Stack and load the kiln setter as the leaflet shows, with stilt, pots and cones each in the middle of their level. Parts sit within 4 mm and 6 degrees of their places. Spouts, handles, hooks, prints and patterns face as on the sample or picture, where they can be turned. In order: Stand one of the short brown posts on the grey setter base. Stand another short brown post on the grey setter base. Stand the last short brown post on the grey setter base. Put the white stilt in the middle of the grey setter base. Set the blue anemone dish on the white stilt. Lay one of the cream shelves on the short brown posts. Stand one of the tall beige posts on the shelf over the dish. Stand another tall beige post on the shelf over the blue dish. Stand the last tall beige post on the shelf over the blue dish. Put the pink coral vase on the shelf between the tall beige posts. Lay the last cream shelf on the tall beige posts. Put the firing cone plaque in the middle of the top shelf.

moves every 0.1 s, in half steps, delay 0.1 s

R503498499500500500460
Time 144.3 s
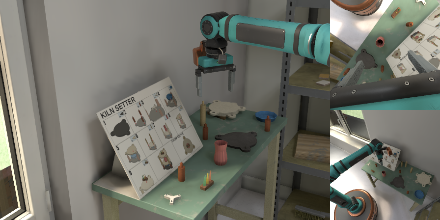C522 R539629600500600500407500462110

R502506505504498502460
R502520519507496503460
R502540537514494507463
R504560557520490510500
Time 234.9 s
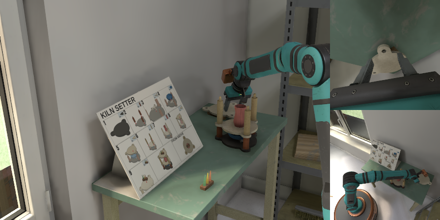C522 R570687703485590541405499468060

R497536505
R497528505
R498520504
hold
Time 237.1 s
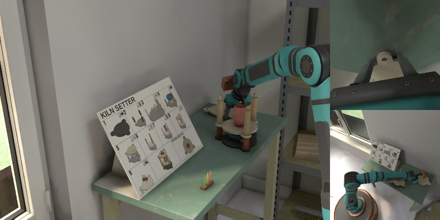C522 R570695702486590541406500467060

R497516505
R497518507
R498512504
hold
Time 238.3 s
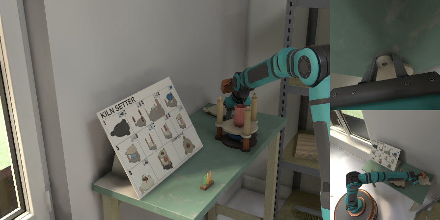C522 R569698704486590541406500467036

R499460497
R499460497
R501474498
R500484500504500502500
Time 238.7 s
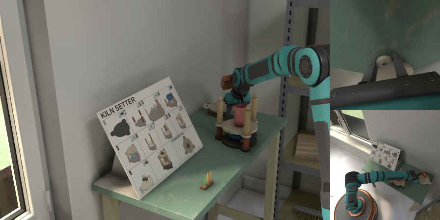C522 R569693703486590540406500467036

hold
hold
hold
R498480490
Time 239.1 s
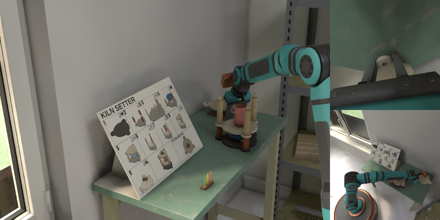C522 R569692704485590541406500467036

R496462480500502500500
R493432463
R492414447500504500500
R493402432500504500500
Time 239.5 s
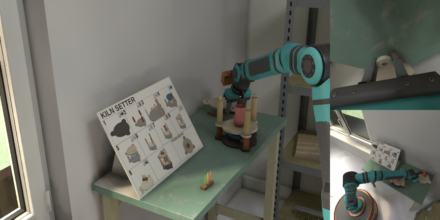C522 R569687701486590541405500468036

R495400422
R498404417499504502500
R499410411499506502500
R502418403500508500500
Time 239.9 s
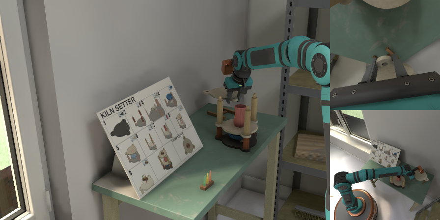C522 R568667686487591540405499470036

R504426395500508500500
R508434391502508501500
R508444386502508501500
R513458382503508499500
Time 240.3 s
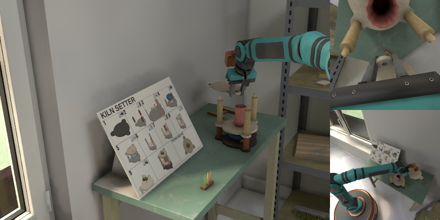C522 R568656670489591541403499475036

R514472378503508499500
R516484379503506499500
R516490383502506501500
R515498396500506500500
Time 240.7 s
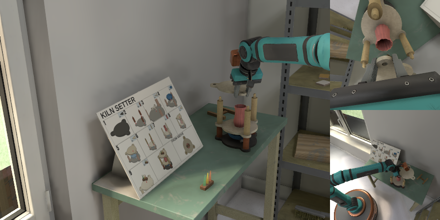C522 R571651649491590543402500480036

R511504412500506500500
R508508437
R506510461
R505506480502500501500
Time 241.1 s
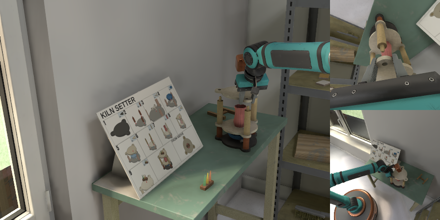C522 R573652632493590543401500483036

hold
R502498496
hold
hold
R499508497
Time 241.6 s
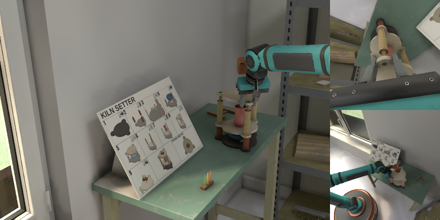C522 R573653630493590543401500483036

R499518497503502499500
R499526497
R500524500
R501520498
